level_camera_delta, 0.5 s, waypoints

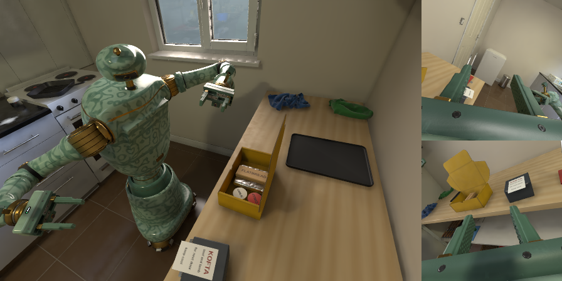R -418 473 287, 99 15 2, -2 26 -97, 55. L -17 311 560, -23 -9 -97, -94 -23 25, 62. Base. Camera 670, -5 63 77, 100 7 0

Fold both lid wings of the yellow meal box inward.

R500500500 L596487497500461502500 B500500500
